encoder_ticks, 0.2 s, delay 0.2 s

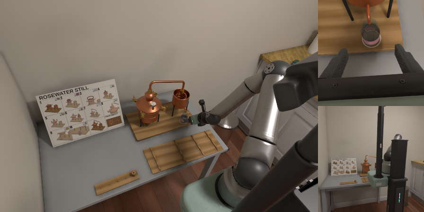R joints 49 50 33 133 4 -35 141, 524 -103 115, 67 1 -74, 2 -100 0, 80. Torso joints 576. Base. Camera -132 495 1038, 62 -35 -70, -41 -91 9
2601,2620,2428,3560,2089,1648,3650,80,576,0,0,2048

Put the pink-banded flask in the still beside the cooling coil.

2660,2523,2467,3642,2081,1672,3677,80,576,0,0,2048
